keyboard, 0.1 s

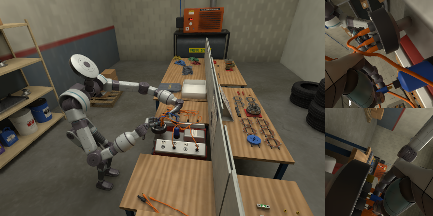R -81 970 1355, 87 20 45, -44 -9 89, 7, tips 20 44 153, 33 71 155, 9 70 154. L 94 961 1335, 30 16 -94, 95 7 31, 7, tips 21 -45 153, 34 -72 155, 9 -72 154. Base. Camera 1148, -2 52 85, 100 4 0

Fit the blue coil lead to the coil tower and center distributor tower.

R> x7 L> x7
